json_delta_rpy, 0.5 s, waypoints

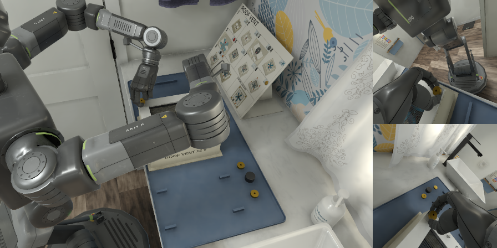R 502 -202 113, 0 0 -100, -5 -100 0, 17, tips 14 31 124, 24 63 125, 6 63 124, -10 43 56, -22 42 51. L 387 71 112, 0 -1 -100, 86 50 0, 17, tips 14 -32 124, 23 -64 125, 7 -63 125, -10 -43 56, -22 -42 51. Base. Camera 38 -630 822, 42 53 -74, 80 -61 2

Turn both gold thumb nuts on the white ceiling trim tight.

{"right": {"position": {"x": 0.3, "y": -0.9, "z": 0.8}, "rotation": {"roll": -0.1, "pitch": 0.3, "yaw": -19.8}, "grip": 0.03, "thumb": {"thumb_x": 3.0, "thumb_y": 10.6, "thumb_z": -2.5}, "index": {"index_x": -1.0, "index_y": -3.4, "index_z": -1.0}, "middle": {"middle_x": -0.1, "middle_y": -4.0, "middle_z": -1.4}, "ring": {"ring_x": -0.1, "ring_y": 0.3, "ring_z": 0.0}, "little": {"little_x": 0.4, "little_y": 0.0, "little_z": -0.1}}, "left": {"position": {"x": 0.3, "y": 0.9, "z": -0.1}, "rotation": {"roll": -0.1, "pitch": -0.2, "yaw": -19.8}, "grip": 0.02, "thumb": {"thumb_x": 0.7, "thumb_y": -7.1, "thumb_z": -1.8}, "index": {"index_x": -1.1, "index_y": 6.6, "index_z": -2.1}, "middle": {"middle_x": -0.3, "middle_y": 4.6, "middle_z": -1.2}, "ring": {"ring_x": -0.1, "ring_y": -0.3, "ring_z": -0.2}, "little": {"little_x": 0.7, "little_y": 0.8, "little_z": 0.6}}, "base": {"forward": -0.1, "left": 0.2, "turn_left": 0.0}}
